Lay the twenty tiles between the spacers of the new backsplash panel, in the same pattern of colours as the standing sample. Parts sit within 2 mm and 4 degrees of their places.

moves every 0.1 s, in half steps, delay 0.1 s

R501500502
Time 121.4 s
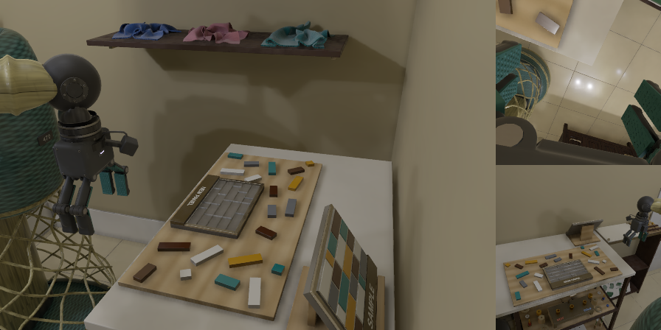C527 R437593402501600499479500402112e328527352

B505500503
B518500511
B533501519
B541501524
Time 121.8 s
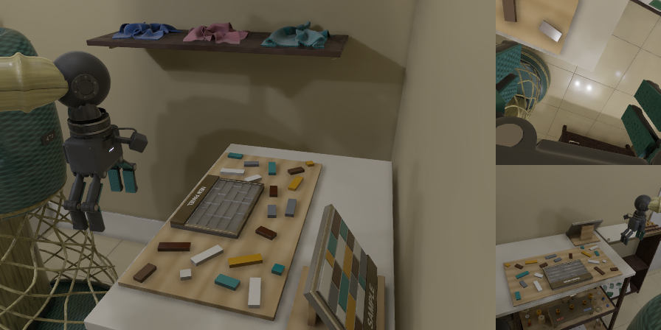C527 R444592404502600500482500402112e334527351

B539501521
R495494503 B530500516
R492494502 B514500507
hold
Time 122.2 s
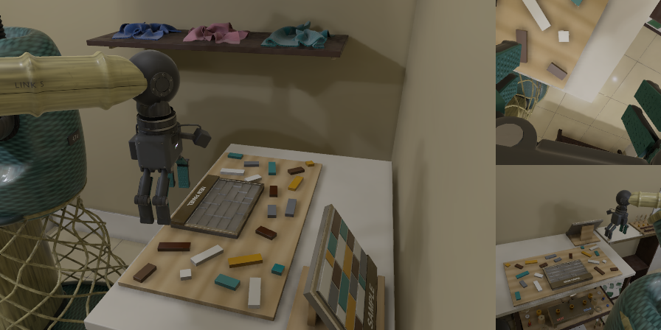C527 R467593409500600500487500401112e360527351

hold
R498498502
hold
hold
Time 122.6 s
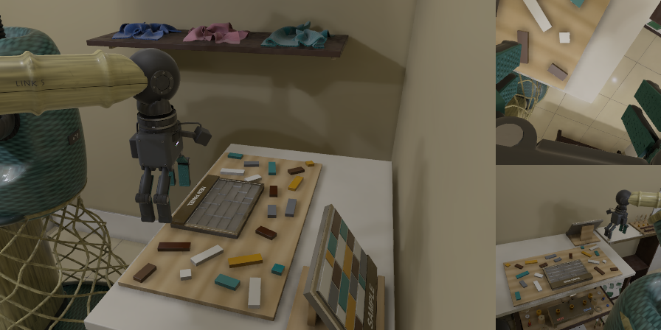C527 R466593410501600500487500401112e362527350

hold
hold
hold
R514484499500488500500
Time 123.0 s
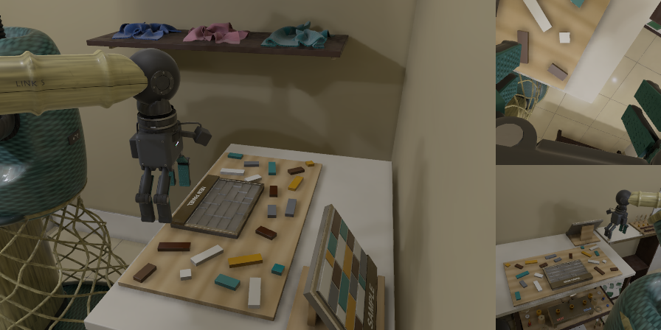C527 R466593410501600500487500401112e362527350

R532466495500472498500
R558454494497452496500
R576454492497434495500e548478523
R584470491495428495500e555488521
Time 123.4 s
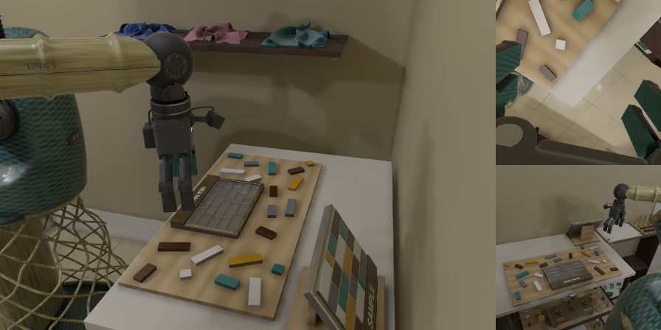C527 R475585408502600499515498401112e366523353

R585490488495426495500e557494521
R587498488495424495500e560498522
R586500490493426495500e557502521
R584502491492428493500
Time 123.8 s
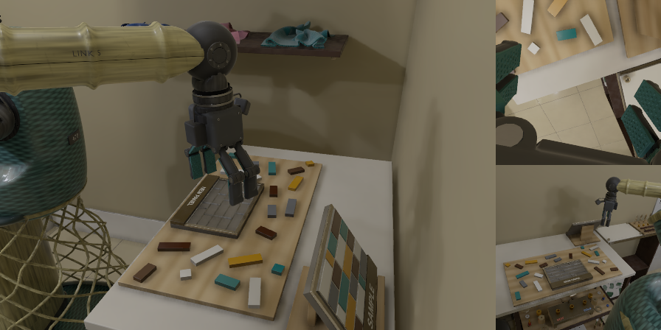C527 R494583405506600498565494425112e379521358

R585502488492426493500
R585500488491426494500
R583500489489426496500e558512525
R584500491489426496500e558516525
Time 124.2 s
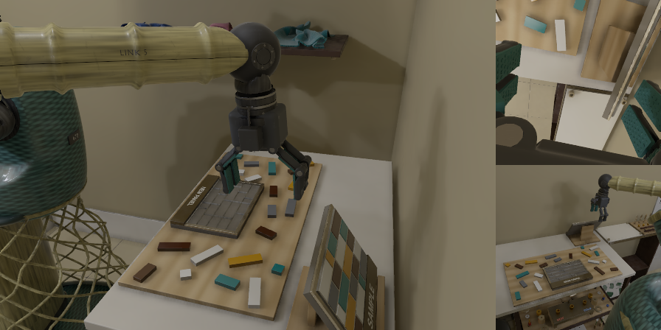C527 R512583402510599496595489472112e392521363

R585502488489426496500e559516529
R585500486489428494500e557514529
R585500488487428495500e557516531
R582500489487430497500e556516533
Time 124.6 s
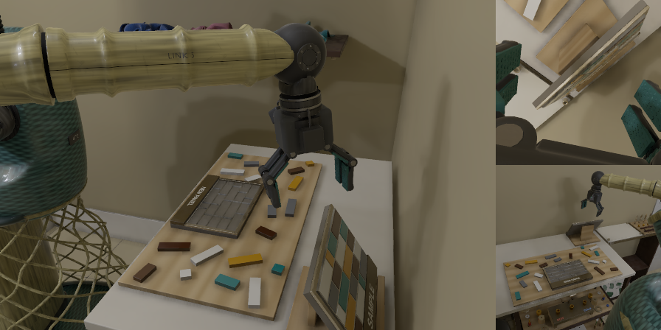C527 R531583399514599495595488527112e405525369

R574502491487436497500e552516532
R556500494489452496500e538512525
R536498497493470497500
R516498497496486499500
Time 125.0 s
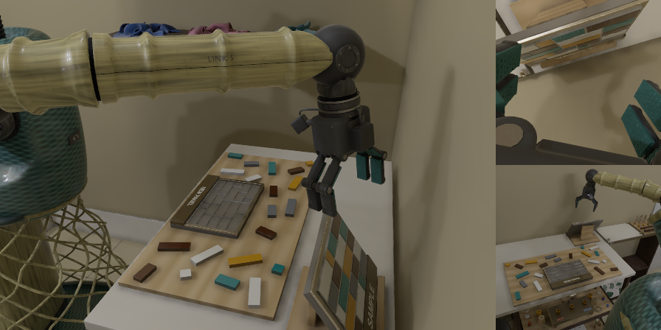C527 R545583397517598494575491565112e417528376

R504498499
R498498502500500498500
hold
R496500501500502500460
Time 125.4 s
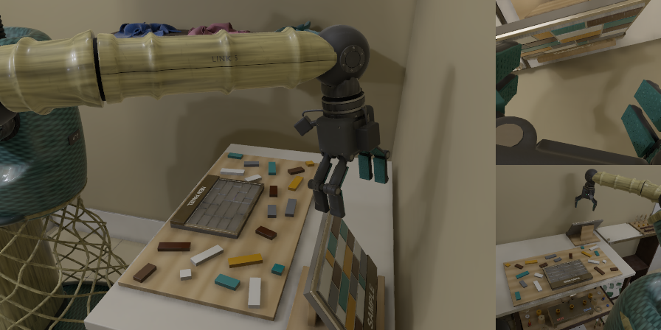C527 R546583397518598493573491568112e418528377

R480500504502508500460
R457502509502514502460
R421508512505524505460e449494462
R395522518508532507468e432502447
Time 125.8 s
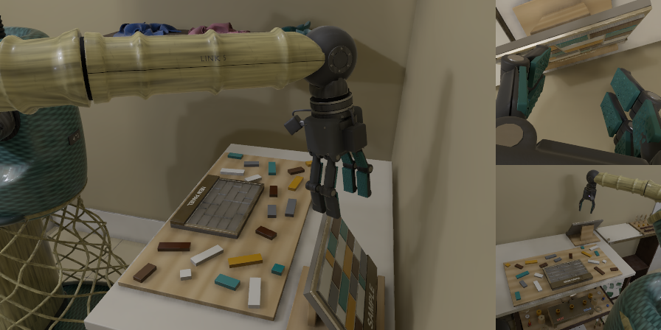C527 R540584398517598493578491562062e414527375

R390542519509536506500e429508445
R397560517510538508500e439514453
R413580516508538511500e455524462
R430594515508536511500e471530469
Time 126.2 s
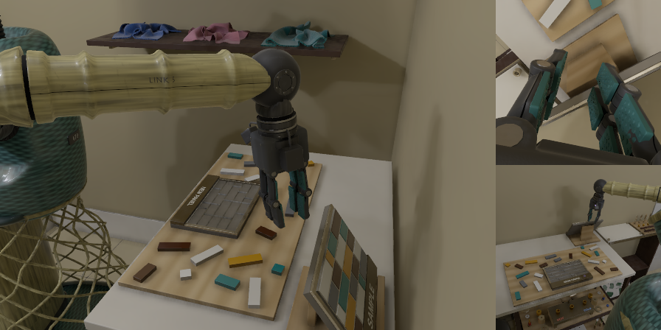C527 R517594402512599496592491538036e400529364

R445608509506536511500e485534477
R458612507506538509500e499534486
R475610505506536509500e511532494
R483604506504532509500e518530498
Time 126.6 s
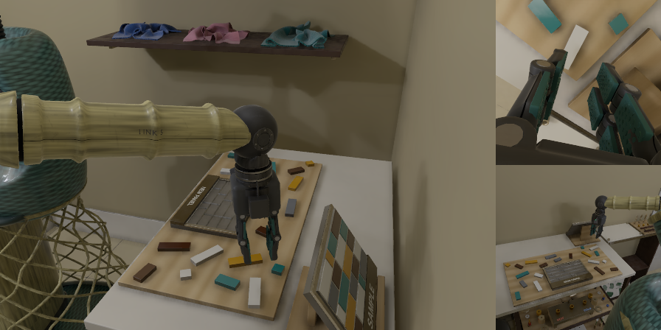C527 R506618404504600498599496511036e396536359

R493576504503524505500e518526500
R496548501501516504500
R498520500
hold
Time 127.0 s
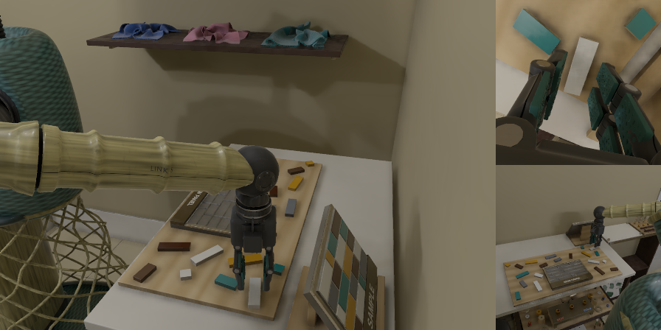C527 R505633404499600500600500494036e399541359

hold
hold
hold
R498500502
R500510502500500500493
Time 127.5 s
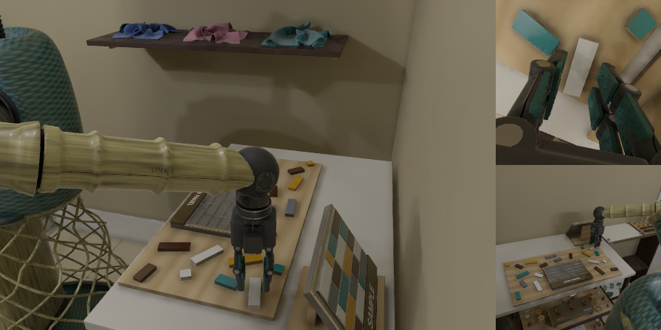C527 R505633404500600500600500494036e399541359

R500528502
R502534502
R500524502
R500510502
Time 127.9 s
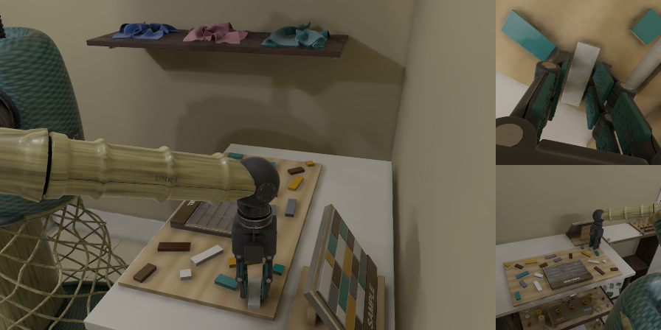C527 R505639405499600500600501495029e401542359

R498502500
hold
R500500500500500500489
hold
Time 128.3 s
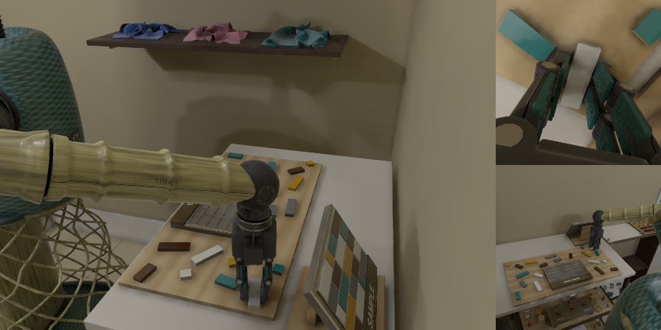C527 R505639405500600500600500495029e401543359

hold
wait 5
R498498502
hold
hold
